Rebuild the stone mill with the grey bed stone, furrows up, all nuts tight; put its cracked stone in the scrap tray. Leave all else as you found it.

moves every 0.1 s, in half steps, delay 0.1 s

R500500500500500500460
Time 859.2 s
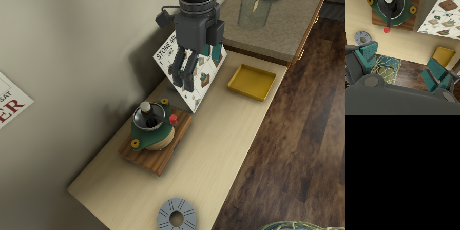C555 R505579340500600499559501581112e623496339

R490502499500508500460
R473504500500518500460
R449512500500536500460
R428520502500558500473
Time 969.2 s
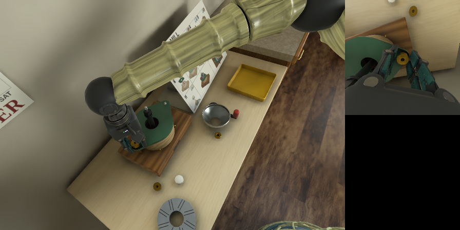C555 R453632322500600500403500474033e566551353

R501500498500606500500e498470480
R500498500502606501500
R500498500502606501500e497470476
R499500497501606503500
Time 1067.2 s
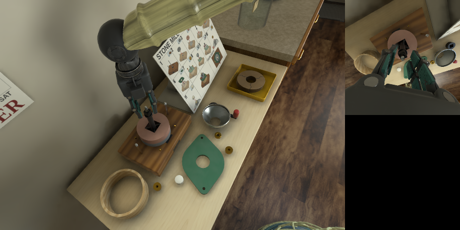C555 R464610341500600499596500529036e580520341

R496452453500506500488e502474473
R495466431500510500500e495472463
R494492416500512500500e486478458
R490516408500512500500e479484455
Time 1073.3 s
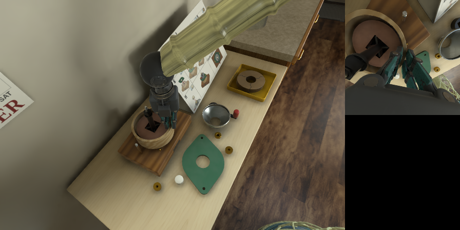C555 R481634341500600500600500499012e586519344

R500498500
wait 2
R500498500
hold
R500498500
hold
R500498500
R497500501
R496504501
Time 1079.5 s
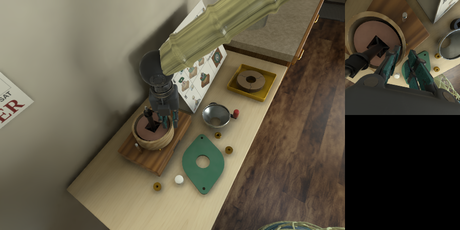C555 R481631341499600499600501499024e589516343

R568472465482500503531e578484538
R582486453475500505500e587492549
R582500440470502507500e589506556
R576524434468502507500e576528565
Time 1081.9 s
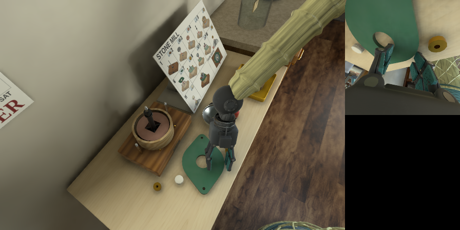C555 R520660312489586450599510495050e616538376

hold
hold
hold
R498482499
R496462499e520484498
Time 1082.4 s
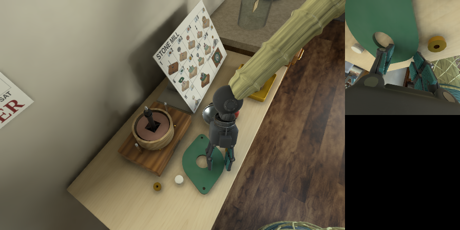C555 R520659312489586450599510495050e616538376

R488436498502504501500e524472491
R479416500502508501500
R468402502500510500500
R461400502500510500500e515456473
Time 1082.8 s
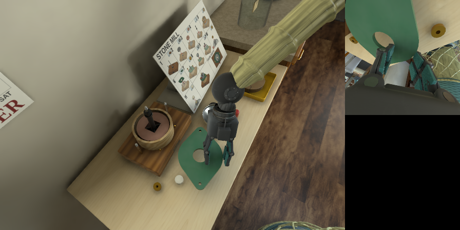C555 R515642313486586452599510489050e621530372

R459398504502512501500e513458473
R460398508502514501500e514458471
R458400514500516500500e512460470
R452402518500518500500e505464470
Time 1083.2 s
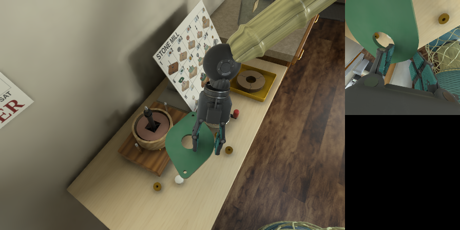C555 R507620315481587454597510479050e624520366

R445410526502520501500e499468472
R438420535501522503500
R429438544499524502500
R420458552499522502500
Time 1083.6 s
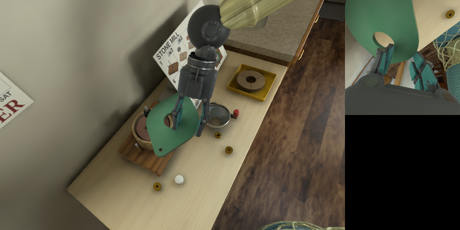C555 R493602322474587458593510464050e621514360

R416488553499520502500e448510492
R419510547499518502500e446520499
R443530532499512502500
R469542517501506503500
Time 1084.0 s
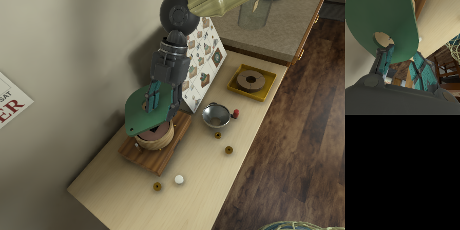C555 R477603332469586460587509452050e610517358

R490564505
R499578502
R500580500e483534520
R500568500
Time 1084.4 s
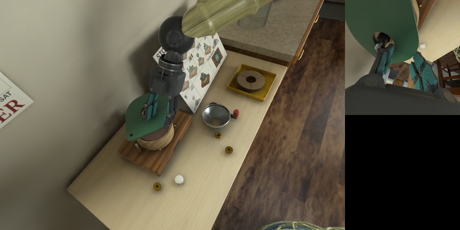C555 R475618333468586461587510452050e605523361

R497550503
R492532504
R493516502
hold
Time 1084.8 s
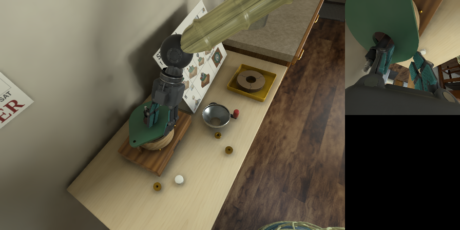C555 R474627334468586461587510452050e602527362

hold
R501498498
hold
hold
R501498498499500502500
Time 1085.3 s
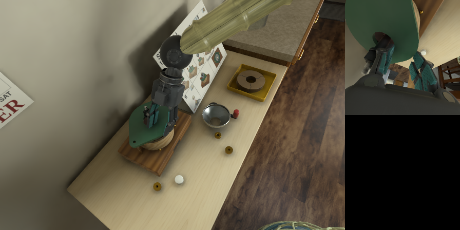C555 R474627334468586461587510452050e602527362

R501500496
R501504496
R501508498
R500510500
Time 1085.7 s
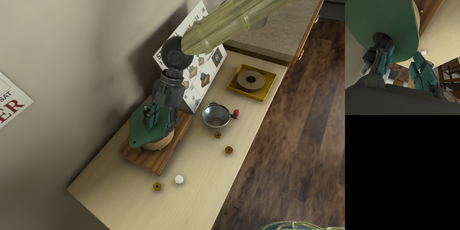C555 R474628333468586461587511452050e602527363

R500510500
R501510498
R501510498
R500508500
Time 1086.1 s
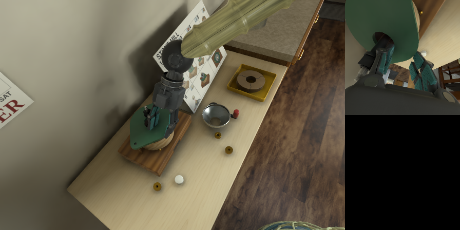C555 R474630333468586461587511452050e601528363

R500504500
R500502500
R501502498
R501502498
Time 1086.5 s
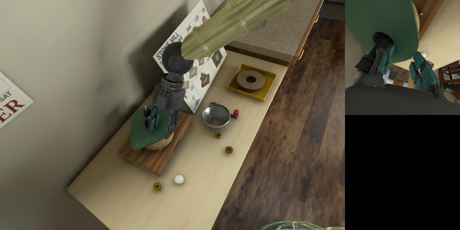C555 R474631333468586461587511452050e601529363

R500502500
R500502500
R500504500
hold
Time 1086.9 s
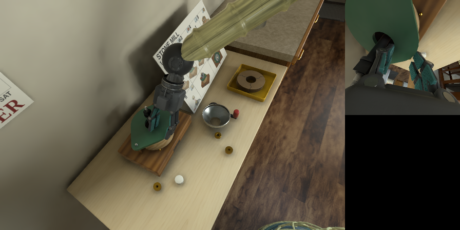C555 R474632333468586461587511452050e600529363

R501502498
R501504498
R501508498
R500498500
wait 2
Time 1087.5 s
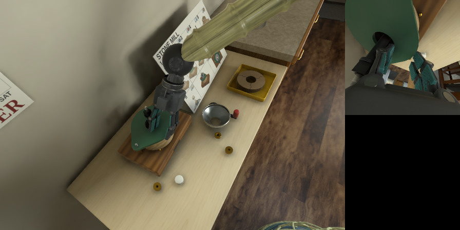C555 R474632333468586461587511452050e600529363

hold
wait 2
R499502497
R499504497500500500510
R501504498500500500505
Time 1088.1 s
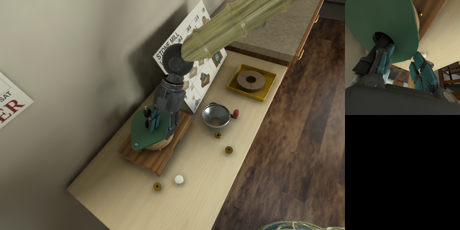C555 R474633333468586461587510452053e600529363

hold
hold
R499498502
R498482499
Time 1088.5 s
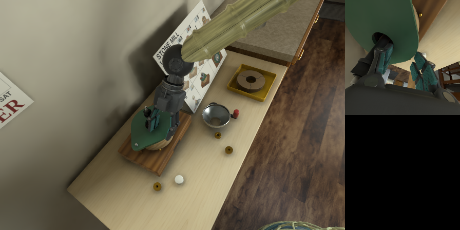C555 R474633333468586461587511452055e600529363

R501466498
R510460495502498501500
R523462488504492501500
R542470482513476506500e540478500
